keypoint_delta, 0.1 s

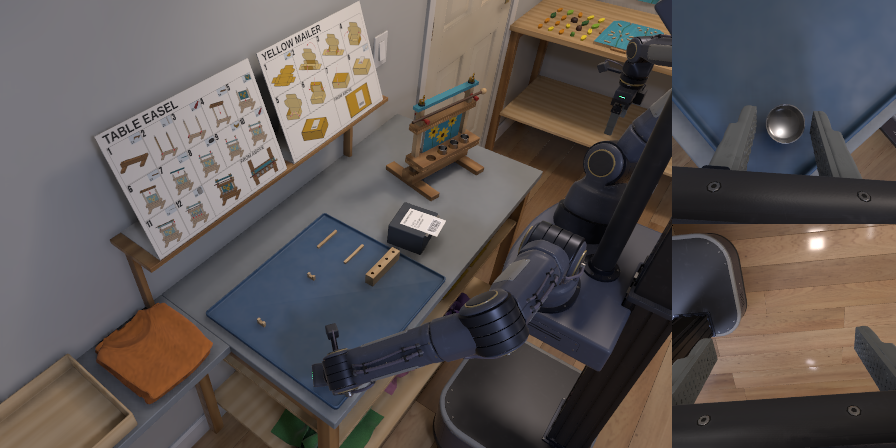R 821 874 1367, 1 100 0, 62 0 79, 110. L 0 1120 680, -6 87 49, 99 0 12, 43. Base. Camera 1159, 0 69 73, 100 0 0

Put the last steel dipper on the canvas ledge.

R500500500 L501500501459500495539500505
